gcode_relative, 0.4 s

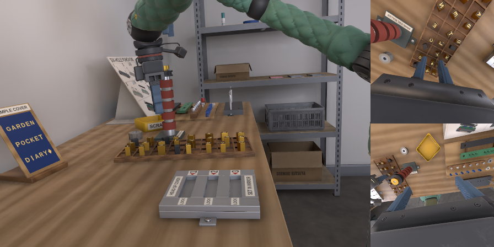R 766 -233 329, 0 0 -100, 0 -100 0, 110. L 767 63 116, -6 -2 -100, -27 96 0, 29. Camera 610 861 234, 11 -97 -20, -99 -10 -7

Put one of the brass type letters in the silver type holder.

T1 G91 G1 X0.1 Y-0.6 Z-0.1
T2 G91 G1 X26.4 Y-25.4 Z-36.0 A0.6 B-2.8 C-23.8 S28.8
